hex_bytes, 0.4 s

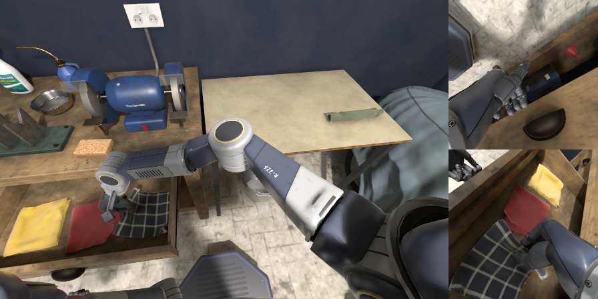R -327 610 202, 23 97 3, -96 23 -15, 0, tips 16 35 125, 20 51 126, 4 49 126, -12 47 122, -28 59 109. L -446 687 -11, -23 0 97, 0 -100 0, 0, tips 64 -96 80, 20 -33 103, 5 -36 101, -8 -31 95, -22 -29 72. Base. Head -8 53. Camera 1400, 0 80 60, 100 0 0

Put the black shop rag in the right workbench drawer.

7FD8D88B085C7FE7FEFFF800800800800800800800800800800800800800800800800800800800800800FFF800800800800800800800800800800800800800800800800800800800800
